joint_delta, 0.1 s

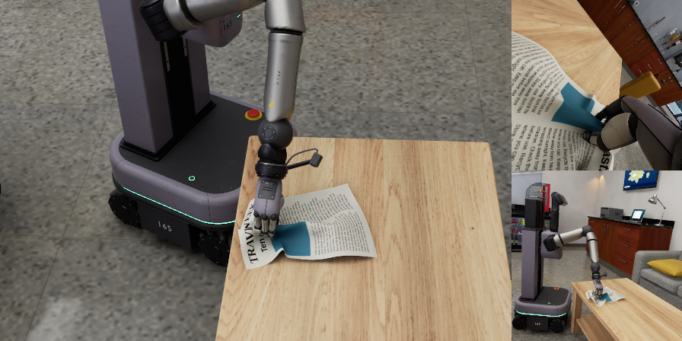R joints 119 -13 -33 110 -6 -1 76, 451 -369 450, 0 -1 -100, 30 -95 1, 4, tips 12 27 104, 13 50 105, 5 37 61, -9 34 54. Torso joints 365. Camera 1108 -1379 1699, -42 61 -67, 85 53 -5

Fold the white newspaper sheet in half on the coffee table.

R497501500499501500501498t500501500i500498500m500500499r500500499
